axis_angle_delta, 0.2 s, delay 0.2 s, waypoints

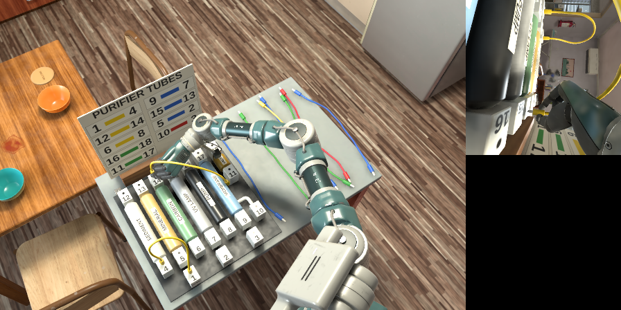R 666 -236 888, 73 41 -55, -37 91 18, 2, tips 13 33 124, 16 55 125, 6 45 63, -10 43 56, -22 42 51. Base. Camera 131 190 2092, 25 -43 -87, -87 -49 -1

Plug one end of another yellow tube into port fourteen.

position: 0.0 0.0 -0.9; rotation: -0.90 0.43 -0.02 0.4; gripper: 0.0; thumb: 0.3 1.4 -0.4; index: 0.3 -1.3 -0.5; ring: 0.0 0.0 0.0; little: 0.0 0.0 0.0
base: 0.0 0.0 0.0
